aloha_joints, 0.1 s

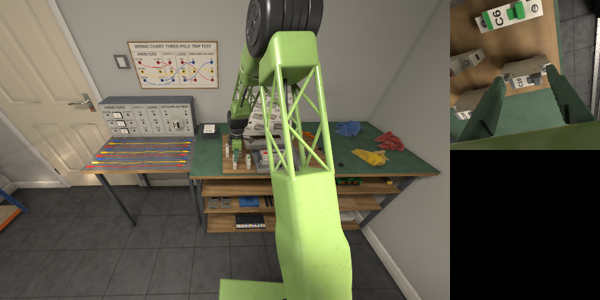R joints -15 34 114 0 32 100, 743 180 78, 0 0 -100, -100 -8 0, 59. Torso joints 581. Base. Head 3 38. Camera 26 200 694, 78 4 -62, 6 -100 0
[-0.257, 0.594, 1.993, 0.002, 0.555, 1.749, 0.57, 0.581, 0.000, 0.000, 0.000, 0.056, 0.671]

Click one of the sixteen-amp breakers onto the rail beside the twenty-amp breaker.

[-0.257, 0.610, 2.001, 0.002, 0.531, 1.749, 0.57, 0.581, 0.000, 0.000, 0.000, 0.055, 0.671]
